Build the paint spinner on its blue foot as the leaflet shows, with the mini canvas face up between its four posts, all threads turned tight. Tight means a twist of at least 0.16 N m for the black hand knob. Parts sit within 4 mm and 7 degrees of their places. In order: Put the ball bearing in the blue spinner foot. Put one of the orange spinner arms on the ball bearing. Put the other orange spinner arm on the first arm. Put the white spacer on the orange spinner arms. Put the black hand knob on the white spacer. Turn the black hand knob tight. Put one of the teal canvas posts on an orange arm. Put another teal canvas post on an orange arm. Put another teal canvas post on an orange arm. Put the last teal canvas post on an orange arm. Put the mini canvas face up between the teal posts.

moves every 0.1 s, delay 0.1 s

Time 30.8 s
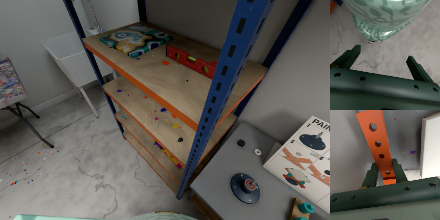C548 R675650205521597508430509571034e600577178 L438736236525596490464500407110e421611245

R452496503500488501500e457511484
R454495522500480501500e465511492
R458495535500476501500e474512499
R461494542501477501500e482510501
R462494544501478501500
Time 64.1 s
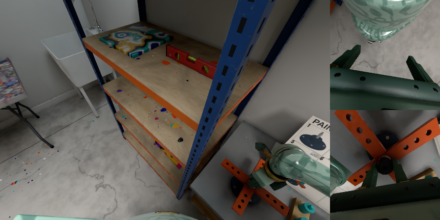C548 R585647287500600500593500536035e625576228 L438736236525596490464500407110e421611245

R500499499501556499500e496506496
R500499499501556499500
R500499499500556499500
R500499499500556499500e495507496
R501499499500556499500
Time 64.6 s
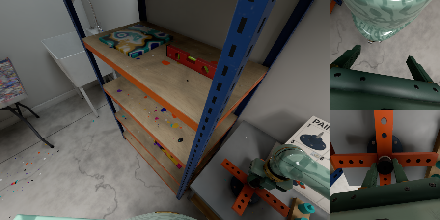C548 R585647287499600500577501436035e623579226 L438736236525596490464500407110e421611245

R501499499500556499500
R501499499500556498500e494508496
R501499499500556498500
R501499499500556499500
R501500499500556499500e493508496
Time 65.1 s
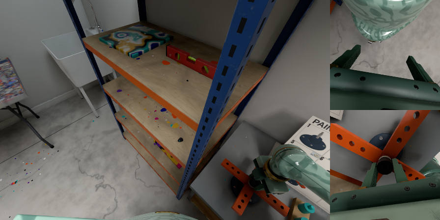C548 R585647287499600500488500401035e620583223 L438736236525596490464500407110e421611245

R501500498500556499500
R501499498500556499500
R501499498500556499500e492509496
R501499498500556499500
R500499498500556498500
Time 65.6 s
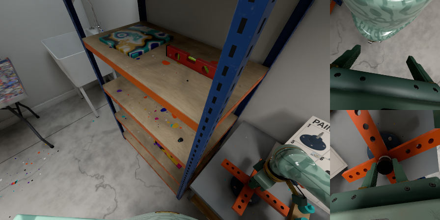C548 R585647287499600500414499448035e617586221 L438736236525596490464500407110e421611245

R500500498500556498500e490509496
R500500498500556499500
R500500498500556499500e489510495
R500500498500556499500
R500500498500556498500e488510496
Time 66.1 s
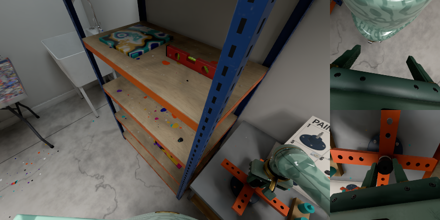C548 R585647287499600501411499545035e612591219 L438736236525596490464500407110e421611245

R500500498499556498500
R500500498499556499500e487511497
R500500498500552499512
R500500498499534499500
hold
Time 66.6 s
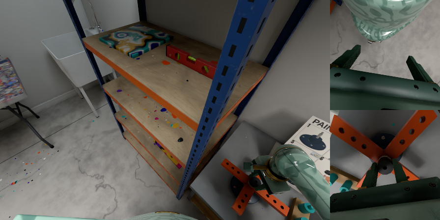C548 R585647287500600501498499600046e605596216 L438736236525596490464500407110e421611245

hold
R500500500500496500500
R500499500500478500500
R499499500500457500500e509493502
R500499500500446501500
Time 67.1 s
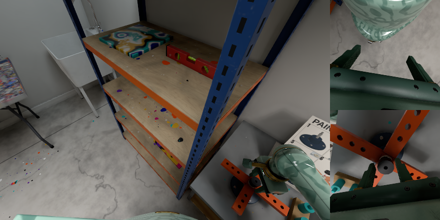C548 R585647287500600500498500600047e606596217 L438736236525596490464500407110e421611245

R500500500499444501500e511491503
R500500500499444501500
R500500500500444501500e510491504
R500499500500444501500
R500499500500444501500e509492504
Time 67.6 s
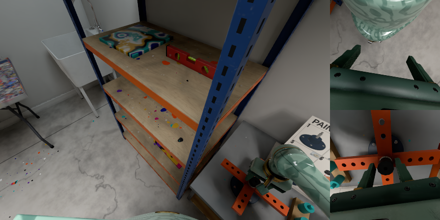C548 R585647287500600500415500553047e612591219 L438736236525596490464500407110e421611245

R500499500499444500500
R500500500499444500500
R500500500500444501500e508491504
R500500500500444501500
R500500499499444501500e506493504
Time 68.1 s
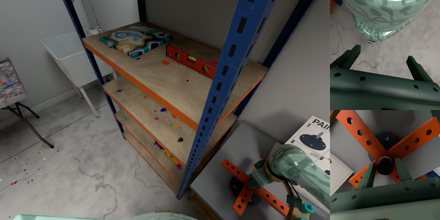C548 R585647287500600500410500457047e617586221 L438736236525596490464500407110e421611245

R500499500499444500500
R500499500500444501500
R500499501500444501500e506493504
R500500500500444501500
R500500500500444500500
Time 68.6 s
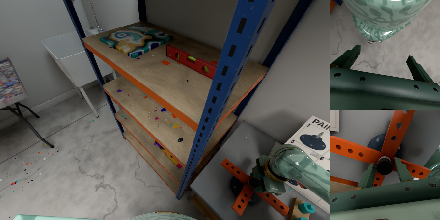C548 R585647287500600500488500401047e620582224 L438736236525596490464500407110e421611245

R500499500500444500500e505493504
R500499500499444500500
R500500500499444501500e504495503
R500500500500444501500
R500499500500444501500
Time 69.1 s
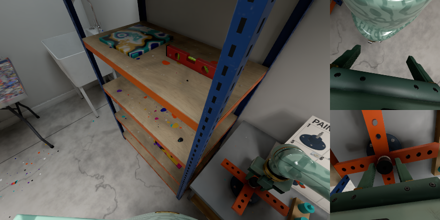C548 R585647287500600500578500437047e623579226 L438736236525596490464500407110e421611245

R500499500500444500500e503494504
R500500500499444500500
R500500500499448501500
R500500500500466501500
hold
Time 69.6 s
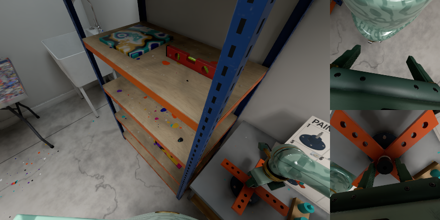C548 R585647287500600500595500530047e625576229 L438736236525596490464500407110e422611245

R500499499500498500500
hold
R500499500500500500460
R500500500500500500460
R500500500500500500461
